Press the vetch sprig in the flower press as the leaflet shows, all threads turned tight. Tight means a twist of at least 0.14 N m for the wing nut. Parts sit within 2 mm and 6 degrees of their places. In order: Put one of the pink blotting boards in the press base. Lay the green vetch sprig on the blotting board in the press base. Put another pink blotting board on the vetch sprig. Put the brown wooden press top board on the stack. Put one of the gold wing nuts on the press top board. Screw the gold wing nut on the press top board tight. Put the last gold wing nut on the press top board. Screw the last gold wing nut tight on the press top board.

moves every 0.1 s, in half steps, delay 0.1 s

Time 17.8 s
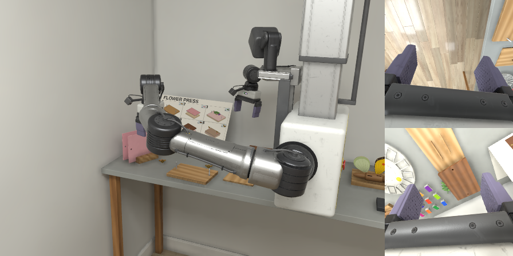C517 R563616688490599499430494571094e649575691 L464613611499600507561495579094e482588531

hold
R500498500 L500498500
R500490500e500490500 L500490500e500490500
R500480500e500480500 L500480500e500480500
R500472500e500470500 L500472500e500472500
R500464500e500464500 L500466500e500464500
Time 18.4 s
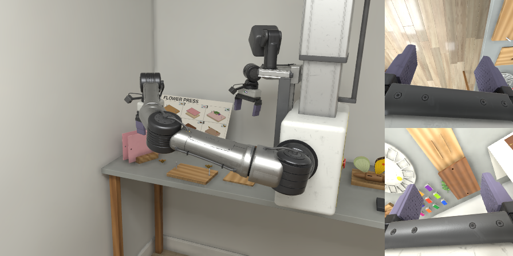C517 R563613688490599499430494571094e649572691 L464610611499600507561495579094e482586531

R500456500e500458500 L500456500e500458500
R500448502e500454500 L500448500e502452502
R500448500e500454498 L500448500e502452502
R500458500e500458500 L500458500e502458500
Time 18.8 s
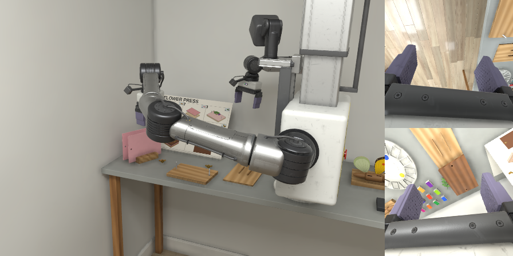C517 R563605688490599499430494571094e649563691 L464602611499600507561495579094e482577531

R500464500e500462500 L500462500e500462500
R500460500e500462500 L500460500e500460500
R500460500e500462500 L500460500e500460500
R500464500e500462500 L500464500e500462500
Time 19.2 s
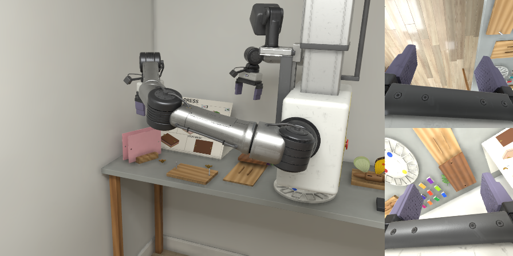C517 R563594688490599499430494571094e649555691 L464592611499600507561495579094e482568531

R500464500e500462500 L500464500e500464500
R500464500e500462500 L500464500e500464500
R500462500e500462502 L500462500e500462500
R500460498e500460502 L500460500e500460500
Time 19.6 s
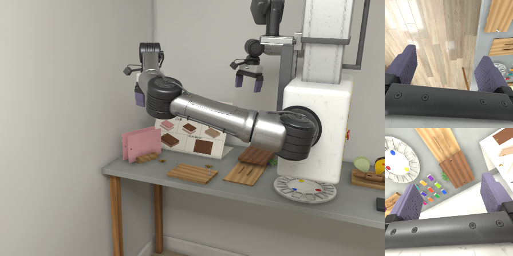C517 R563586688490599499430494571094e649546691 L464584611499600507561495579094e482559531

R500458500e500456500 L500456500e500456500
R500456500e500456500 L500456500e500456500
R500456500e500456500 L500456500e500456500
R500458500e500456500 L500458500e500458500
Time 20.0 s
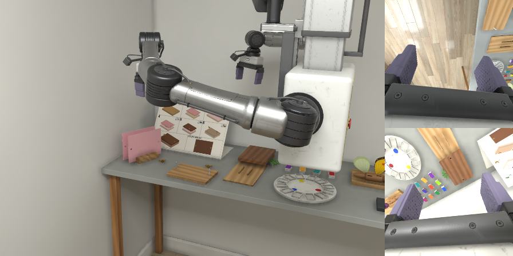C517 R563577688490599499430494571094e649537691 L464574611499600507561495579094e482550531

R500456500e500456500 L500456500e500456500
R500454500e500456500 L500454500e500454500
R500456500e500456500 L500456500e500456500
R500460500e500458500 L500460500e500458500
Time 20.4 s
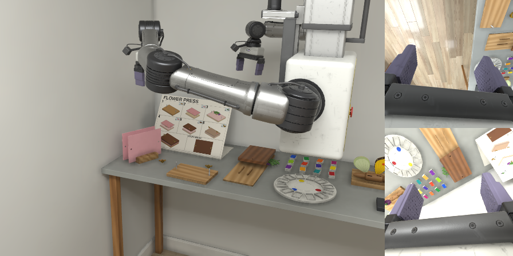C517 R563567688490599499430494571094e649527691 L464564611499600507561495579094e482540531

R500460500e500460500 L500460500e500460500
R500460500e500460500 L500460500e500460500
R500460500e500460500 L500462500e500460500
R500466500e500462502 L500466500e500464500
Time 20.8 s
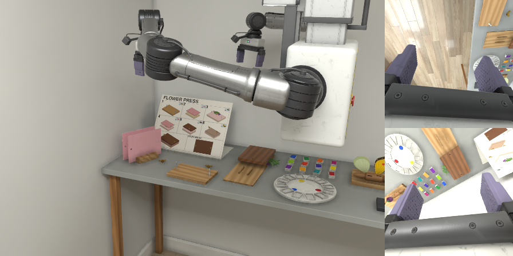C517 R563558688490599499430494571094e649518691 L464556611499600507561495579094e482531531

R500476500e500468502 L500474500e498470500
R500486500e500480502 L500486500e498482500
L500496500
R500498500
